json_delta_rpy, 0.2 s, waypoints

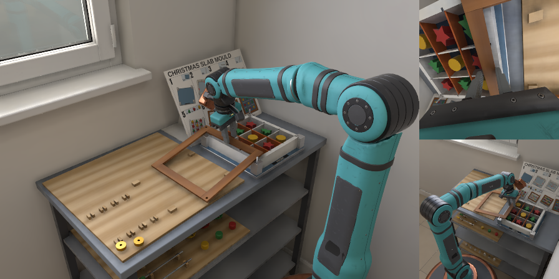R 475 -349 87, -9 -21 -97, 38 90 -23, 29. Camera 114 743 753, 32 -80 -51, -93 -38 1

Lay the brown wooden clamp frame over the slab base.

{"arm": {"position": {"x": -0.5, "y": 1.2, "z": -5.6}}}
